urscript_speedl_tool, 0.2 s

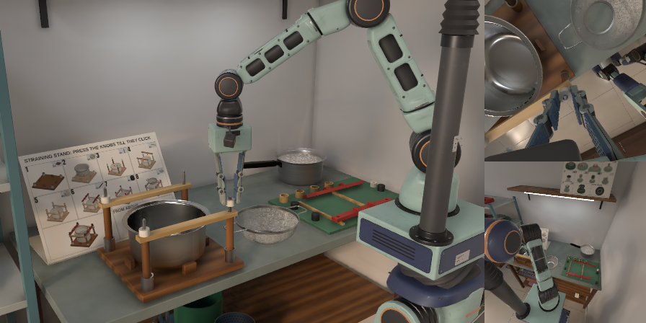R -27 495 1215, 0 100 0, 96 0 28, 22. Base. Camera 1551, 0 32 95, 100 -1 0

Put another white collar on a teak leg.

speedl(in_tool([0.000, -0.001, 0.024, 0.00, 0.00, 0.00]), a=5)
rq_move(255)
set_base([0.000, 0.000, 0.00])
